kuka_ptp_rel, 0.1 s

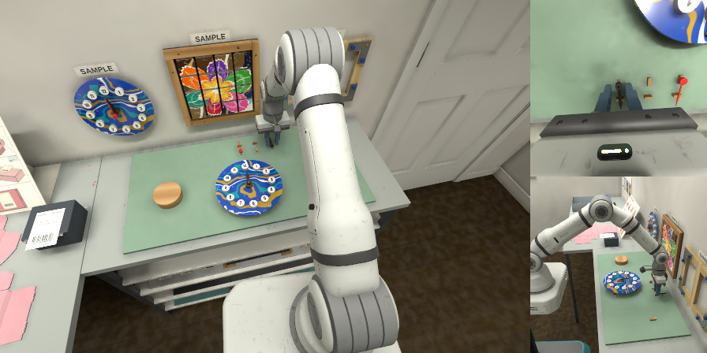R joints -3 51 86 -1 43 -2, 675 34 44, 0 -1 -100, -11 99 -1, 25. Torso joints 525. Base. Head -7 53. Camera -2 142 747, 59 -7 -80, -12 -99 0

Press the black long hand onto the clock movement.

PTP_REL {A1 0.11, A2 0.15, A3 -0.08, A4 0.02, A5 -0.08, A6 -0.13}
